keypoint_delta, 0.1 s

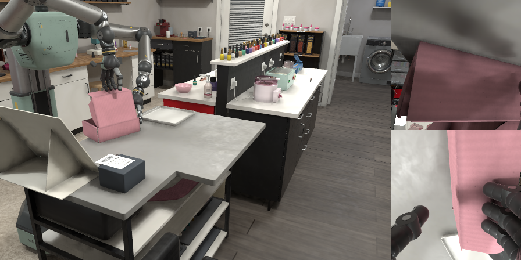R -368 357 1465, 13 98 -13, -70 18 69, 58, tips 0 -39 145, 23 37 146, 0 36 146, -23 36 146. L -343 550 1570, -28 70 -65, 92 -1 -40, 126, tips 0 79 143, 23 -78 145, 0 -78 144, -23 -78 144. Base. Camera 588, 0 36 93, 100 -1 0

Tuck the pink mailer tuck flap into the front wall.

R491515508501503501488500513t500496500i500505501m500506501r500506501 L500500500t500499500i500500500m500501500r500500500 B500500500
